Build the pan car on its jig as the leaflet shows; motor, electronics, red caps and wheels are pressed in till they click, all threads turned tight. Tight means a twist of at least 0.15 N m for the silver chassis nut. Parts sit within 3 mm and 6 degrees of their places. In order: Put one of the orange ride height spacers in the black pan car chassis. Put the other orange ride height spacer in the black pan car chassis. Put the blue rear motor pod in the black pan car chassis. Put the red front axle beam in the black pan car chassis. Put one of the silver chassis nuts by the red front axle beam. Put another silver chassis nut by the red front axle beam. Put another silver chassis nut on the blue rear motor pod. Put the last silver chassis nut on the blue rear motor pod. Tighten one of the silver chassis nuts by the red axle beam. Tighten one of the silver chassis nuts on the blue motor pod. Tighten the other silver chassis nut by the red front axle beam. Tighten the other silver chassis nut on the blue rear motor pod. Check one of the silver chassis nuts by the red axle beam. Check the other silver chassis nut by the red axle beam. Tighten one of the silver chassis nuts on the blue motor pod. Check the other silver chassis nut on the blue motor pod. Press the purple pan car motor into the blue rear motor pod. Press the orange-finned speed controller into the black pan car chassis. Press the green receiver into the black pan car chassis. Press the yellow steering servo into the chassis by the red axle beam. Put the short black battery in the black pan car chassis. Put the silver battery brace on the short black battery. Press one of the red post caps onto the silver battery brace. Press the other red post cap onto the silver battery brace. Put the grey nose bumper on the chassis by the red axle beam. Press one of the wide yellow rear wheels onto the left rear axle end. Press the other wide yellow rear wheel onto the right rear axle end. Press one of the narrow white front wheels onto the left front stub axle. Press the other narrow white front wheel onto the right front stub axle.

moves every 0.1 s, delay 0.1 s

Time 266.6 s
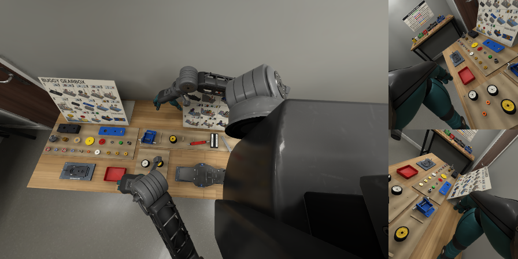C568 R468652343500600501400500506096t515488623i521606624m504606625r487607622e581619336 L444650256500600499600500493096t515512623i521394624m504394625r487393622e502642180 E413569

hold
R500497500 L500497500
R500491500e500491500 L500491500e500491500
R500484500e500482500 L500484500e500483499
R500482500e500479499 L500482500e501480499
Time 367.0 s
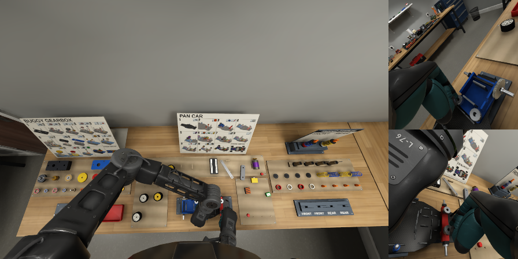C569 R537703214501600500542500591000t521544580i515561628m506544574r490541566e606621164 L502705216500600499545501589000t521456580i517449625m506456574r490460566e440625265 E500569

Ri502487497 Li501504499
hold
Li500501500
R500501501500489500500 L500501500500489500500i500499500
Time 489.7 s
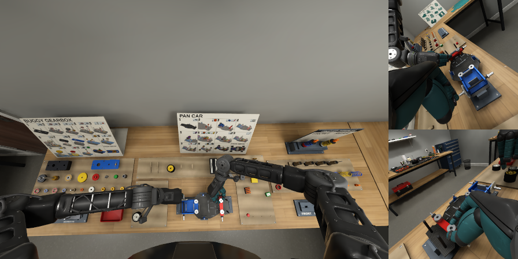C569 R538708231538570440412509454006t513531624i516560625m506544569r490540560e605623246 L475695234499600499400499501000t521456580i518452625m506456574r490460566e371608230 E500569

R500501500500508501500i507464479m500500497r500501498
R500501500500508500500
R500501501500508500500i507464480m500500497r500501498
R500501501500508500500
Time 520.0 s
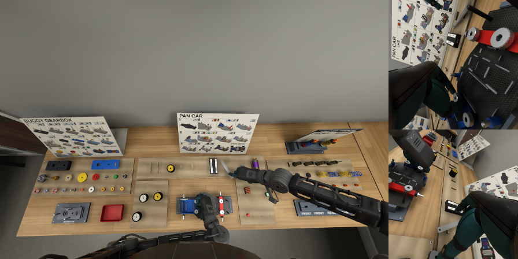C569 R566698259502600500408502539066t515492624i515601625m507544574r490540566e640588215 L502710227440579508481496402012t518471623i515433625m506455563r490457556e439647194 E500569

R523507514500524500500 L499487499t498502501m500501508r500501505
R523507514500524500500 L498486499t497501500r500501505e497498491
R525507516500527500500 L491488497498504497500i500501500m500500505r500501504e481496484
R528508517500529500500 L480491494495510492500r500501503e458494487
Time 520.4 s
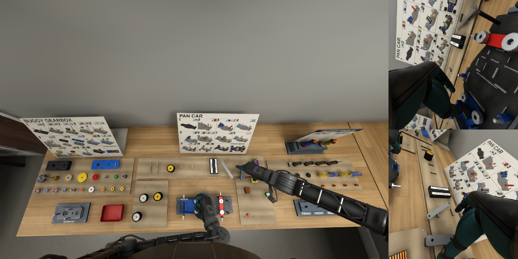C569 R575701265502600500426501568067t515492624i515602625m507544574r490540566e640589209 L502704227440580508481496402018t516476624i515430625m506457572r490459563e437647192 E500569

R528509518500531500500 L466492491493517487500
R528508519500531499500 L457492489491521484500m500500501
R527507518500530499500 L452491487490523482500e406464497
R526507517501527499500 L451490487490524481500e407447493
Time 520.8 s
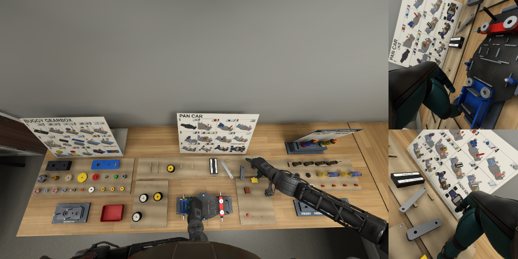C569 R587706271502600499461502592067t515492624i515602625m507544574r490540566e639596199 L491703223456589510460491409017t515476624i515430625m506457573r490460566e412644188 E500569

R522507513500523500500 L451489487490524480500e413435500
R516505510500518500500 L453489489490524481500e422429518
R510503508500511500500 L459491491491521483500
R504501504500505499500 L469493493493516487500
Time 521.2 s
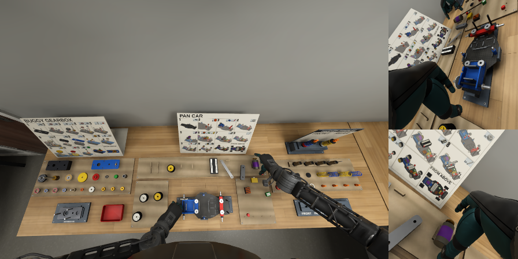C569 R596706277501600499494501600067t515492624i515602625m507544574r490540566e635601195 L472697218486599506429494430017t515476624i515430625m506457574r490460566e375617191 E500569

L481496495495510492500
L492499498
hold
L500501499500500500500
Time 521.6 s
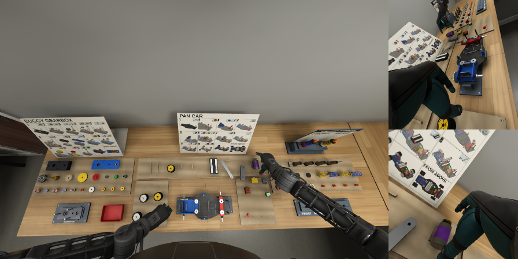C569 R597707278502600499499501600067t515492624i515602625m507544574r490540566e634602194 L463695216499600499418499443017t515476624i515430625m506457574r490460566e364602199 E500569

hold
R500500500 L500500500
R500504500t500506500i500494500
R500512500501499501500
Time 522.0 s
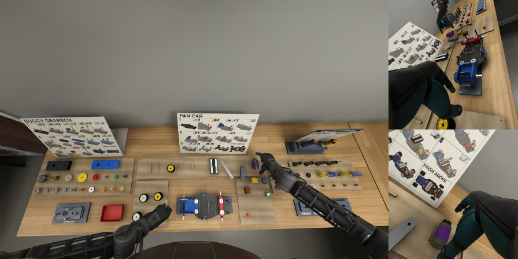C569 R597707278502600499498501600067t515492624i515602625m507544574r490540566e634602194 L463695216499600499418499443017t515476624i515430625m506457574r490460566e364602199 E500569

R499516500t500505500i500494500
R499516499t500505500i500494500
R500511500t500506500i500494500
R500506500i500494500
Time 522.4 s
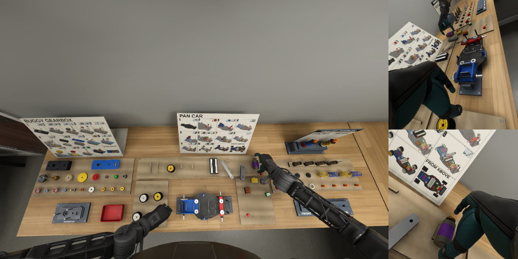C569 R597712278501600500497500600055t515499624i515593625m507544574r490540566e632607193 L463695216499600499418499443017t515476624i515430625m506457574r490460566e364602199 E500569

Rt500505500i500494500
Rt500505500i500494500
Rt500505500i500494500
Rt500505500i500494500
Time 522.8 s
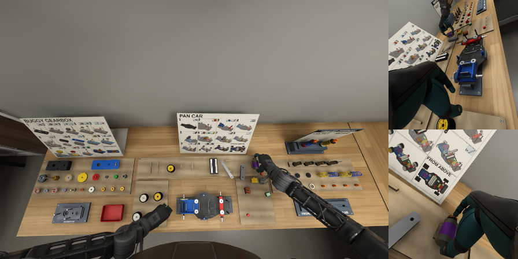C569 R597714278501600500497500600044t515506624i515585625m507544574r490540566e631608193 L463695216499600499418499443017t515476624i515430625m506457574r490460566e364602199 E500569

Rt500503500i500496500
Rt500512500i501488500m500500498r500500498
Rt501521499i502480498m500500497r500500497
Rt501525498i502477497m500500497r500500497
Rt501526497i502476496m500500497r500500497
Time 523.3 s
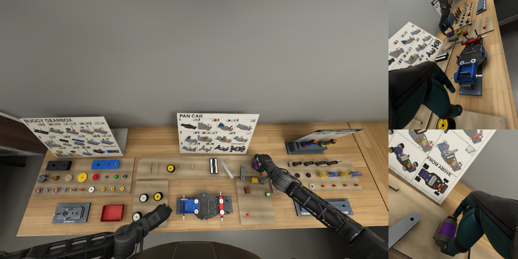C569 R597714278501600500497500600040t515508625i515582625m507544572r490540564e631608193 L463695216499600499418499443017t515476624i515430625m506457574r490460566e364602199 E500569

R497494498t501525497m500500497r500500497
R492482495m500500497r500500497
R481473489m500500497r500500497e508484497
R466470482e504489492
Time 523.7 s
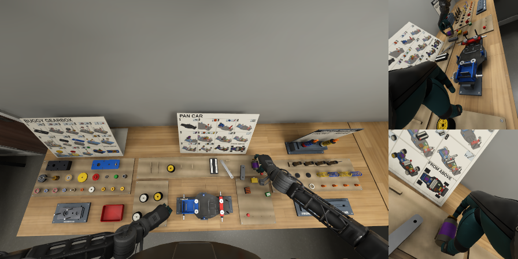C569 R594709277501600500497500600040t515509625i515582625m507544568r490540560e632606192 L463695216499600499418499443017t515476624i515430625m506457574r490460566e364602199 E500569

R453472475m500500497r500501497e498498486
R447475471e492507483
R446480470t502524497m500500497e485516480
R445486469500501500500m500501498r500501499e478524477
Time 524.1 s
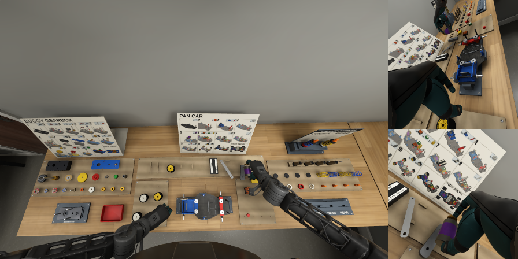C569 R574699266501600500497500600040t515509625i515582625m507544565r490541557e631604187 L463695216499600499418499443017t515476624i515430625m506457574r490460566e364602199 E500569

R444491469e471529475
R443496469e466531474
R443498469500500500500e461530474
R443499468e458526474
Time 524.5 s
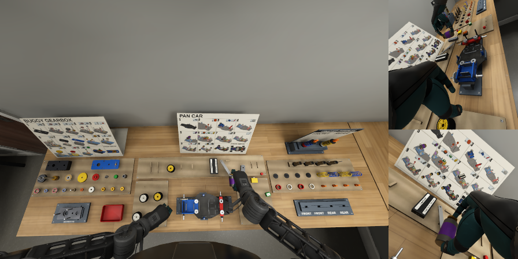C569 R550696253501600500498500600040t515509625i515582625m507545563r490542556e620616177 L463695216499600499418499443017t515476624i515430625m506457574r490460566e364602199 E500569

R443500468e456523475
R444501468e454519477
R444500469e454516479
R443499469e454512481
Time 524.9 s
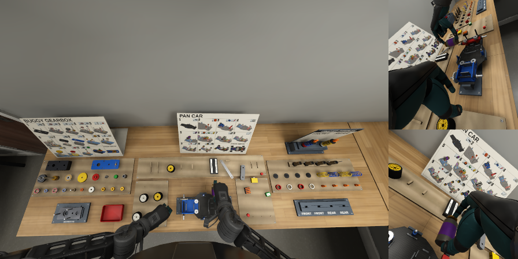C569 R529696241502600500498500600040t515509625i515582625m507545563r490542556e601626166 L463695216499600499418499443017t515476624i515430625m506457574r490460566e364602199 E500569

R444500469e455510484
R447501470500501500500e457507487
R456504475e464505492
R468507482
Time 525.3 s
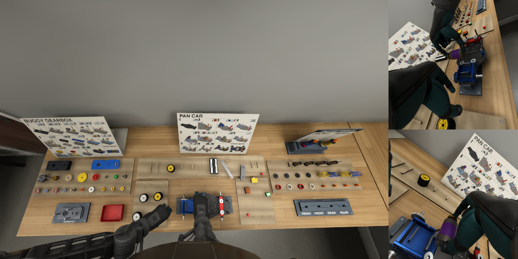C569 R505697228502600501498499600040t515509625i515582625m507545563r490542556e582630159 L463695216499600499418499443017t515476624i515430625m506457574r490460566e364602199 E500569

R481507490
R492504495
hold
hold
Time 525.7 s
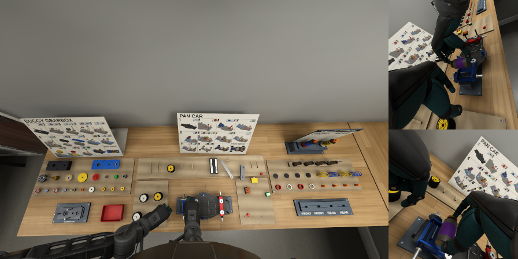C569 R496701221502600501498499600040t515509625i515582625m507545563r490542556e576633157 L464697215499600499418499443017t515476624i515430625m506457574r490460566e365604197 E500569

hold
hold
R500507501500499500500
R500513502501498500500
R500510502
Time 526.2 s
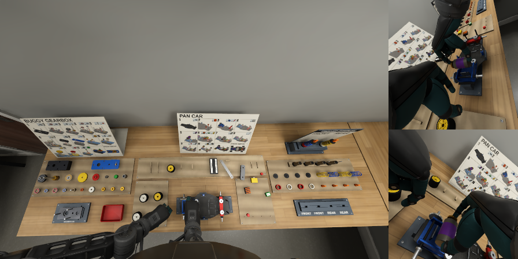C569 R496701221502600501498499600040t515509625i515582625m507545563r490542556e576633157 L464697215499600499418499443017t515476624i515430625m506457574r490460566e365604197 E500569

R500504500500499500500
R501505500
R500506501
R500504501
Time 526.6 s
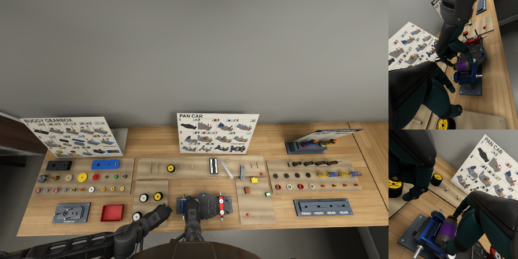C569 R497706221502600501495499600040t515508625i515582625m507545563r490542556e576634158 L464697215499600499418499443017t515476624i515430625m506457574r490460566e365604197 E500569

hold
hold
hold
hold
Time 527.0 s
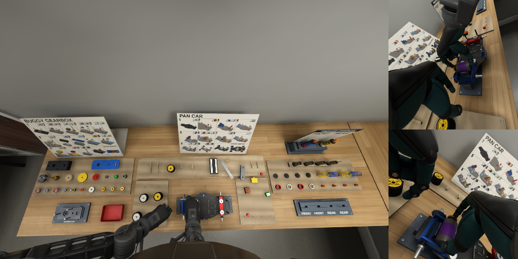C569 R497707221502600501496499600040t515508625i515582625m507545563r490542556e576634159 L464697215499600499418499443017t515476624i515430625m506457574r490460566e365604197 E500569

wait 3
R500503501
R500507500
R500506500
hold
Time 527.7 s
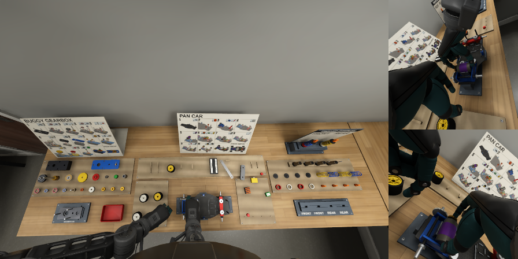C569 R497709222502600501496499600040t516508625i515582625m507545563r490542556e576635159 L464697215499600499418499443017t515476624i515430625m506457574r490460566e365604197 E500569

hold
Rt500513499i501488499
R501501500t499500500i500499500
Rt500498500i500502500
Rt500496500i500504500
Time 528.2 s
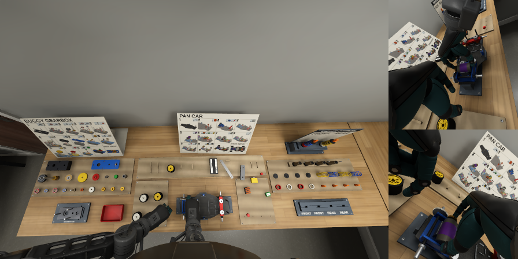C569 R497709222502600501496499600043t515507625i515583625m507545563r490542556e576635159 L464697215499600499418499443017t515476624i515430625m506457574r490460566e365604197 E500569

Rt500493500i500509500m500499503r500499502
Ri500509500m500499507r500499505
Rt500498500i501505500m500498507r500498506
Rt500501500m500500506r500499506
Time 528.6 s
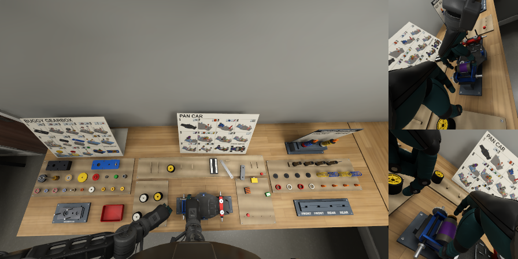C569 R497709222502600501496499600053t515500625i515592625m507544568r490541560e576635159 L464697215499600499418499443017t515476624i515430625m506457574r490460566e365604197 E500569

R499496499i500499500m500500505r500499505
R499489499r500500503
R500486499r500500502
R500487499
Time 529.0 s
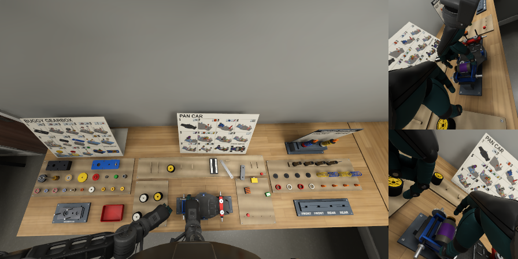C569 R496706221502600501496499600051t515501625i515592625m507543574r490540565e576634159 L464697215499600499418499443017t515476624i515430625m506457574r490460566e365604197 E500569

R500491504
R499496512499499500500
R499499519
R499500520499500500500
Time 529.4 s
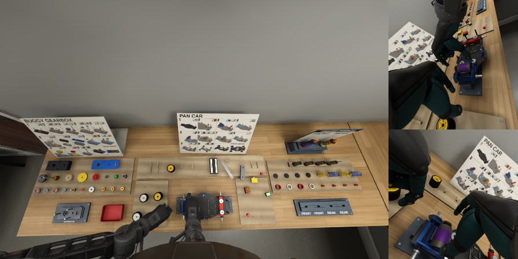C569 R496703224502600500495500600051t515501625i515592625m507543574r490540566e576634158 L464697215499600499418499443017t515476624i515430625m506457574r490460566e365604197 E500569

R499500516
R499500512
R500501508
R500503504
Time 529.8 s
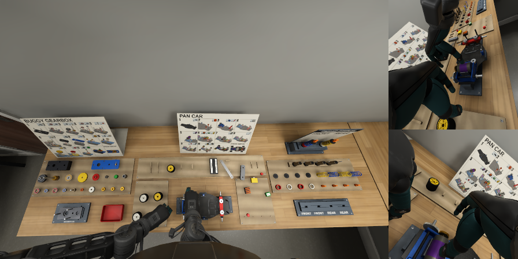C569 R496703230502600500495500600051t515501625i515592625m507543574r490540566e574637161 L464697215499600499418499443017t515476624i515430625m506457574r490460566e365604197 E500569

R500504501
R500505500
R501506500
R500508500499500500500e502503505
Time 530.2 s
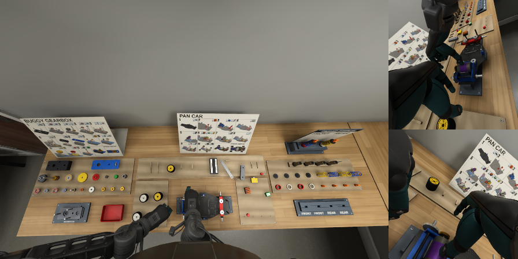C569 R496705231502600500495500600051t515501625i515592625m507543574r490540566e573637162 L464697215499600499418499443017t515476624i515430625m506457574r490460566e365604197 E500569

R500511500
R501515499
R502517496t501504500
R503516495t503506501
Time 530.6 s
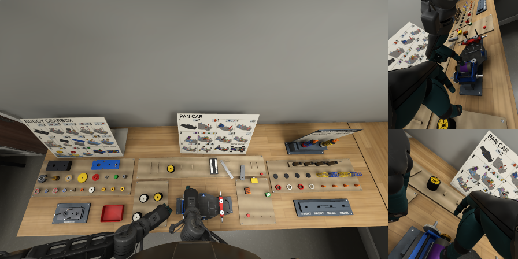C569 R495707232501600497495503600056t512497624i515592625m507543574r490540566e573638164 L464697215499600500418499443017t515476624i515430625m506457574r490460566e365604197 E500569

R504515495503500499500t505507501
Rt505507501 L500500499
R504511495t506508501
R504505495t507509501
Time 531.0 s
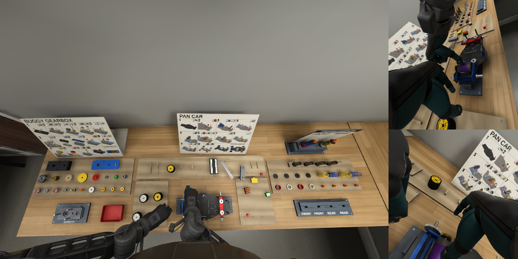C569 R495707232501600495495505600055t512498624i515592625m507543574r490540566e572638164 L464697215499600500418499443017t515476624i515430625m506457574r490460566e365604197 E500569

R503498496
R502492498t505507501
R501491496
R501494488503500500500t498498500
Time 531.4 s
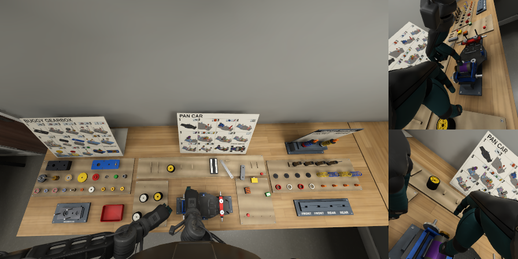C569 R495702232502600498496502600047t518506625i515592625m507543574r490540566e572636164 L463695216499600499418499443017t515476624i515430625m506457574r490460566e364602199 E500569

R501498482t497496500
R500500480502500500500t497495500
R500500484
R501500487
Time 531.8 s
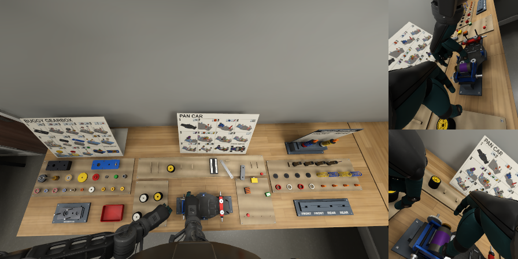C569 R496703224502600501495500600050t515502625i515592625m507543574r490540566e575635159 L464697215499600499418499443017t515476624i515430625m506457574r490460566e365604197 E500569

R501503492
R500510496
R500514499
R500513500
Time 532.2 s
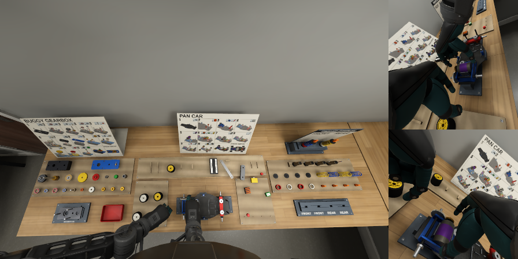C569 R497706221502600501495499600051t515502625i515592625m507543574r490540566e576634158 L464697215499600499418499443017t515476624i515430625m506457574r490460566e365604197 E500569

R500509501
hold
hold
hold
